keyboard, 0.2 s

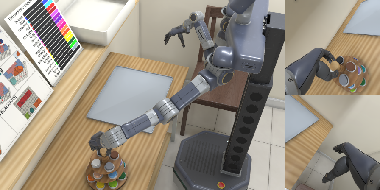R 211 1238 1745, 0 100 0, -95 0 31, 96, tips 15 -12 123, 21 106 124, 4 106 125, -13 107 122, -28 104 102. L -165 1167 859, 0 100 0, 69 0 -73, 33, tips 16 -22 124, 24 -70 126, 6 -69 125, -10 -43 56, -22 -42 51. Base. Camera 1357, 0 70 72, 100 0 0

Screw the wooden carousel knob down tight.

L> q17 z5 thumb 0 3 0 index -1 -3 0 middle 0 -3 0
